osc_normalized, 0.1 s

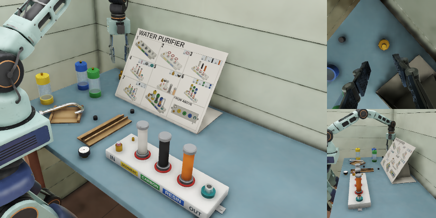R 648 184 964, 0 0 -100, 86 -50 0, 51. Base. Camera -239 -770 1471, 68 52 -52, 63 -78 4

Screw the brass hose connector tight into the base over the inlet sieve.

[0.035, 0.018, -0.083, 0.000, 0.000, 0.000, 0.26, 0.000, 0.000, 0.000]
